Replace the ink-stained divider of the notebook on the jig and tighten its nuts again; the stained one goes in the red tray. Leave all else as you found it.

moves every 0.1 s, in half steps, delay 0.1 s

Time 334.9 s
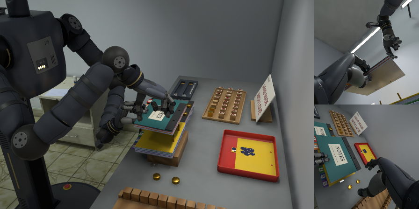C527 R497599444501600500596499529072t515503624i524590625m506591625r490540566l479539560e417597406 L488618480596486476513599495008t515470624i524447625m506447625r490457556l478458551e450623566

hold
hold
L499498502
hold
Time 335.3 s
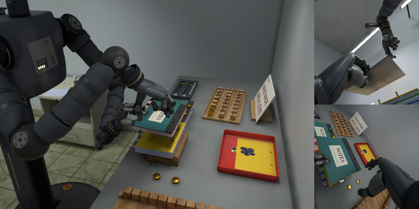C527 R497599444501600500596499529072t515503624i524590625m506591625r490540566l479539560e417597406 L487618480596486476513599496008t515470624i524447625m506447625r490457556l478458551e450623566

Lt508450471
hold
hold
L500504500502500501500
L500510500503500505500
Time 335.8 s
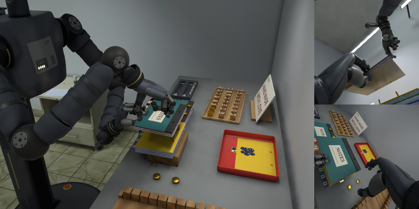C527 R497599444501600500596499529072t515503624i524590625m506591625r490540566l479539560e417597406 L488618480596486476513599496008t514470624i524448625m506447625r490457556l478458551e450623566

L500514500504498508500
L500516500504498508500
L501512498503500505500
L501506498501500503500
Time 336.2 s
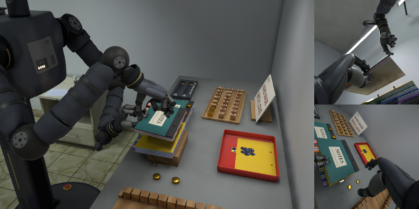C527 R497599444501600500596499529072t515503624i524590625m506591625r490540566l479539560e417597406 L488622480597492477508600498008t514470624i524448625m506447625r490457556l478458551e449624567

L500502500501500503500
hold
hold
hold
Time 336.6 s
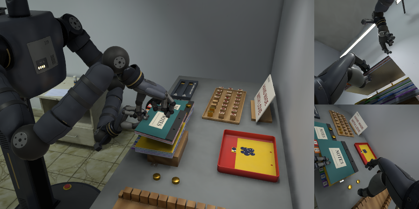C527 R497599444501600500596499529072t515503624i524590625m506591625r490540566l479539560e417597406 L488623480597495477505600499008t514470624i524448625m506447625r489457556l478458551e449624567

hold
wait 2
L498500499
L498502499
L498502499
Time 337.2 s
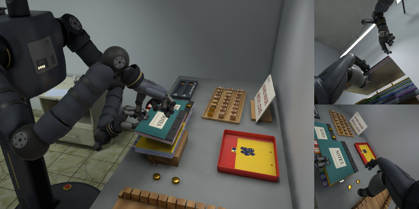C527 R497599444501600500596499529072t515503624i524590625m506591625r490540566l479539560e417597406 L488623480597495477505600499008t514470624i524448625m506447625r489457556l478458551e449624567

L498502499499498497500
L498504499
L498506499
L500508500
